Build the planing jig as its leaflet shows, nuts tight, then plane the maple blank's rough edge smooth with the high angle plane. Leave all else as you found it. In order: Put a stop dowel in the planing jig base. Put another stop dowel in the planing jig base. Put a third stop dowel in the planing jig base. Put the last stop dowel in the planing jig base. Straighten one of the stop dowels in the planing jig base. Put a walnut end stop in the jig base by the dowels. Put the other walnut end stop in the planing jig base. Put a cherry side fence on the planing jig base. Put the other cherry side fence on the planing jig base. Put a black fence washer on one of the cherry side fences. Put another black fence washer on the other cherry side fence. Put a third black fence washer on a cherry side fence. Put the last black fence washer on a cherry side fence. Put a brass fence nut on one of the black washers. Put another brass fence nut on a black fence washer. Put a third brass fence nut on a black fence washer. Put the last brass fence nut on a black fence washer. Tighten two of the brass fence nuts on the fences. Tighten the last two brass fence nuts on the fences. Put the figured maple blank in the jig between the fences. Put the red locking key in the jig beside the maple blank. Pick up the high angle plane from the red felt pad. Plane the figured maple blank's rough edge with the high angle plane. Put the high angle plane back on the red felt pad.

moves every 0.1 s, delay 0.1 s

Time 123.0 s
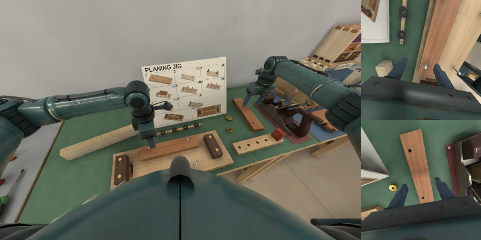C549 R594609372500600500599500515069e600547297 L464603316501600499526499403068e390550292 E500549

L452485508501500501500
L461488507
L477493504
L492498501
hold
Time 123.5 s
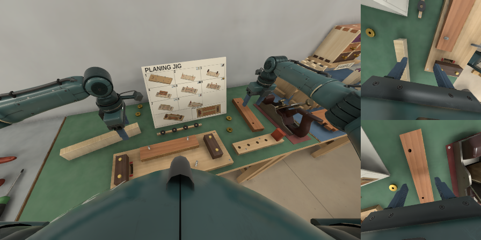C549 R594609372500600500599500515069e600547297 L444597320500600500526500404068e379546282 E500549

hold
hold
hold
R500515499
R500530498
R501536498499501500500
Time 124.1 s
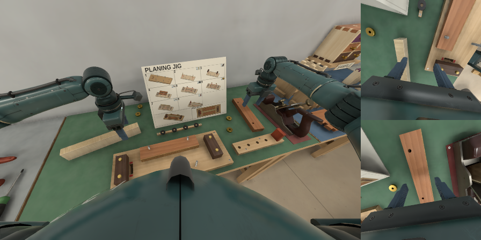C549 R594614372500600500599500515069e600550297 L444597320500600500526500404068e379546282 E500549

R501531499
R500523500
R500513500
R500506500
hold
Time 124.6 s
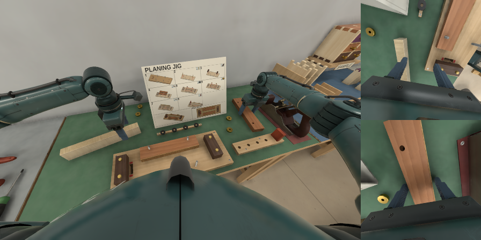C549 R594626371500600500599500514069e596555298 L444597320500600500526500404068e379546282 E500549

hold
R500500500500500499460
R500500500500500499460
R500499500500500500460
R500499500500500500460
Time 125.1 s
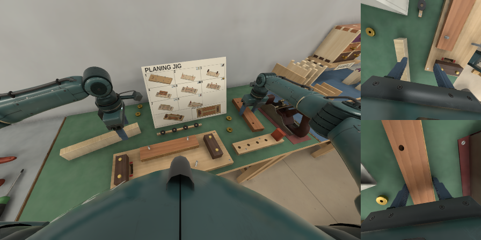C549 R594626371501600500599499514056e596555298 L444597320500600500526500404068e379546282 E500549

R500499500500500500490
R500499500500500500490
R500499500500500500490
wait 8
R499484498500499500500
R496469494500498500500
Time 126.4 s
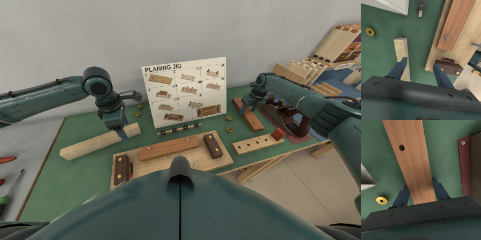C549 R594626371501600499599499514055e598554297 L444597320500600500526500404068e379546282 E500549

R489467480500494500500e528484483
R481474465500489500500 L500500500
R477478457500486501500
R476479456499486501500
R475480455499485500500
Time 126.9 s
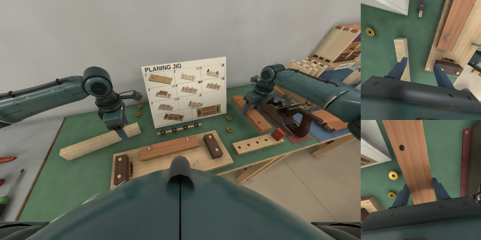C549 R586610356501600501595499531055e613548284 L444597320500600500526500404068e379546282 E500549

R473481456499485500500
R471483457499484500500
R468487458499483500500e508493490
R464490460499482500500
R462493462499481500500
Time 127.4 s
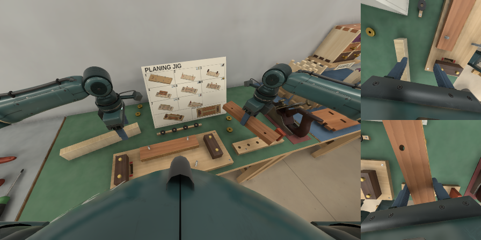C549 R570601333501600501582499558055e620544277 L444597320500600500526500404068e379546282 E500549

R459497464499480501500
R457500465500479501500
R457500466500479500500
R457500466499479500500
R458500467499480500500
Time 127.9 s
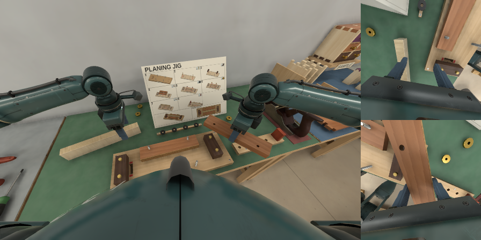C549 R547600314501600501554499584055e614547284 L444597320500600500526500404068e379546282 E500549

R458500467500480500500e475503526
R456501470500479500500
R455502473500479500500
R452505477500479500500
R450506482500479500500
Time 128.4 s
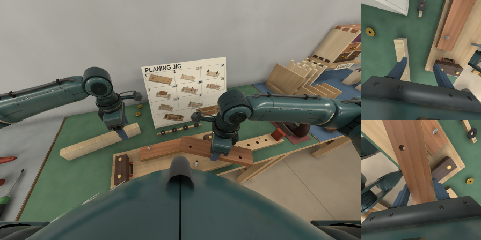C549 R523601298501600501518499598055e595551300 L444597320500600500526500404068e379546282 E500549

R448507488499478500500
R449509492500479500500
R454509494500481501500
R463507496500485501500
R477504499500491501500
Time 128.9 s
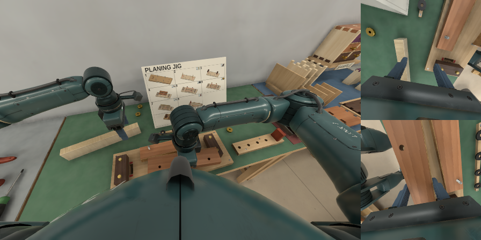C549 R497606292501600501480500598055e568555309 L444597320500600500526500404068e380546282 E500549

R490501499500496500500
R498500500
hold
hold
hold
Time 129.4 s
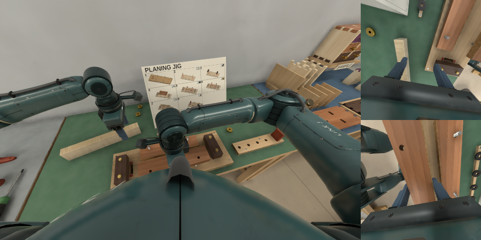C549 R492607292501600501474499597055e565555309 L444597320500600500526500404068e379546282 E500549

hold
hold
R500500499
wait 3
R499501501
R498503501499500501500
R498505500
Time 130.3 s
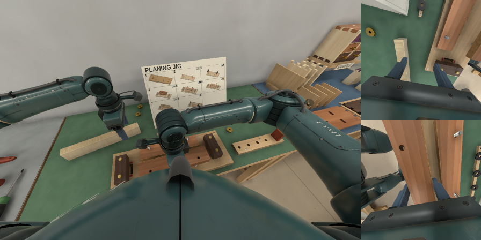C549 R492608292500600500474500597055e565555309 L444597320500600500526500404068e379546282 E500549

R499508500
R500510500
R500513501
R500516501e501504499
R500519500
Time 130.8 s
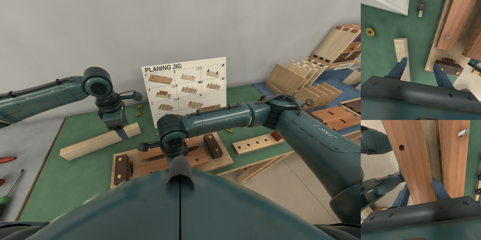C549 R492614292500600500474500597055e566558308 L444597320500600500526500404068e379546282 E500549

R500517499
R500513499
R500506499
hold
R500501499
hold
R500501499500500500513
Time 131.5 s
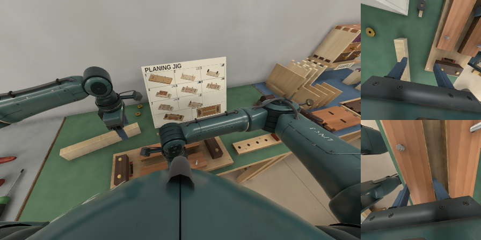C549 R492620292500600500474500597055e566561308 L444597320500600500526500404068e379546282 E500549

hold
hold
hold
hold
hold
R501484501 L513506507500500500472
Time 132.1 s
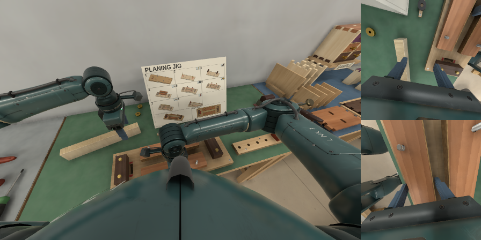C549 R492620292500600500474500597068e566561308 L444597320500600500526500404068e379546282 E500549

R505469503 L528513515
R520470510 L538518520e531508531
R536480517 L541519521
R545485521 L543519522
R548488523 L542520521
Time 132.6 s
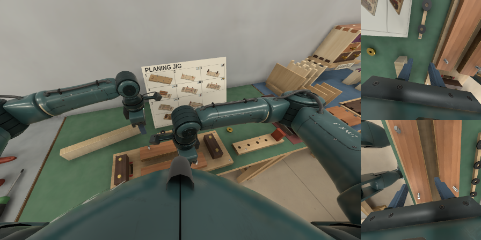C549 R505607298500600500475500597068e580553306 L464606330500600500526500404040e396551297 E500549

R549490524 L537517519
R548490523 L530513516
R548490524 L519508510
R548490524 L508504504
R548490524
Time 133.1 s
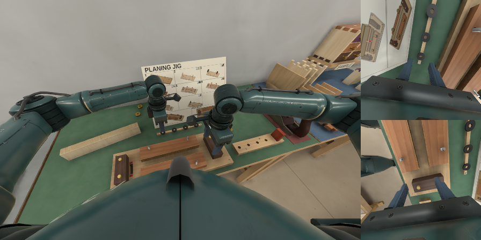C549 R532601312500600500474500597068e605546293 L477612337500600500526500404040e410555304 E500549

R547490523
R544490522501500500500e524489475
R536492518e518490480
R521496511 L500500500
hold
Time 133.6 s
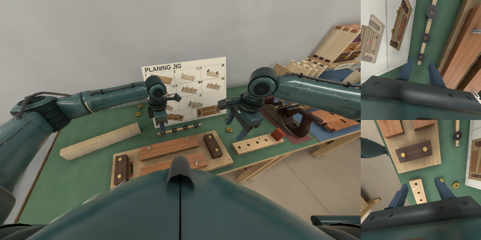C549 R553597322499600500474500597068e617542281 L477612337500600500526500404040e409555304 E500549

hold
hold
hold
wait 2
R499500500
hold
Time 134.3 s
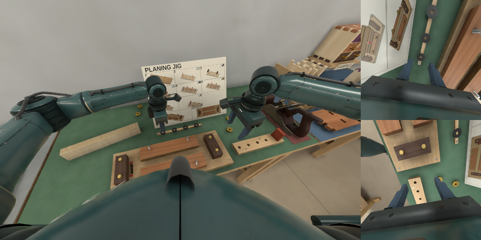C549 R553597322500600500474500597068e617542281 L477612337500600500526500404040e410555304 E500549

hold
hold
L500512500
L500523500
L500526500
L500521500500500499500
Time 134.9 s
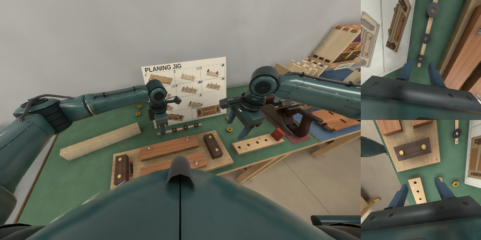C549 R553597322500600500474500597068e617542282 L477619337500600500527500404040e410559303 E500549

L499515500
L499510500
hold
hold
L500500500500500500460
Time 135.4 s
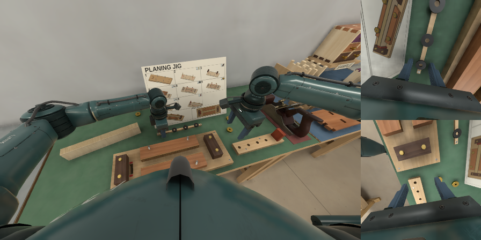C549 R553597322500600500474500597068e617542282 L477624337501600500527500404040e410561302 E500549

hold
hold
hold
hold
hold
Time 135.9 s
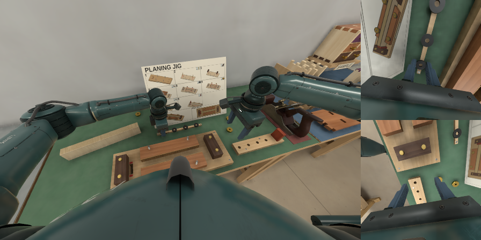C549 R553597322500600500474500597068e617542282 L477625337501600500527500404025e410561302 E500549

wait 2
R490505509500500500472 L500485499
R479510519 L499470495e494483503
R471513525 L495467483e486483499
R467515528 L490471469
R466515529 L487481459
